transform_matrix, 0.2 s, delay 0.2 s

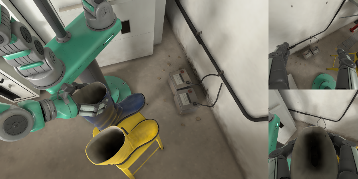R 429 -205 1029, 20 78 -60, 97 -24 0, 67, tips 0 -43 145, 12 39 147, -12 43 146. L 358 514 1030, 74 6 -67, 20 -97 13, 126, tips 0 75 145, 12 -74 147, -12 -74 147. Camera 690 -298 1508, -30 33 -89, 83 56 -7
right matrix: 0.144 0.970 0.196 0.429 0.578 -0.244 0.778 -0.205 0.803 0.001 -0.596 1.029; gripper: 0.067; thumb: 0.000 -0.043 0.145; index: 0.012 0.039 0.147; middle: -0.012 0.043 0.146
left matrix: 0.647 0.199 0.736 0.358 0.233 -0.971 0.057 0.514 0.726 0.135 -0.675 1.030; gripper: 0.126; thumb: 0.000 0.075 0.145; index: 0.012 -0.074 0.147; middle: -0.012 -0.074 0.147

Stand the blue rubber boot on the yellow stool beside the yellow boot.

right matrix: 0.146 0.970 0.197 0.422 0.580 -0.245 0.777 -0.236 0.801 0.001 -0.598 1.003; gripper: 0.052; thumb: 0.000 -0.011 0.137; index: 0.012 0.012 0.141; middle: -0.012 0.011 0.140
left matrix: 0.648 0.199 0.735 0.358 0.233 -0.971 0.058 0.513 0.725 0.134 -0.675 1.030
